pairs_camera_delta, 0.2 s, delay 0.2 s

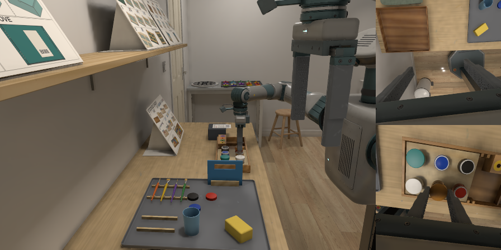R 258 105 1421, 4 95 30, 12 -30 95, 44. L 211 -1 484, 4 95 30, 2 -30 95, 128. Base. Camera 627, -4 -95 -30

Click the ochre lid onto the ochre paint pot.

R: position x=+2 y=+3 z=-1 rotation rx=+0.0 ry=+0.1 rz=+0.4 grip=-10 | L: position x=+0 y=+0 z=+0
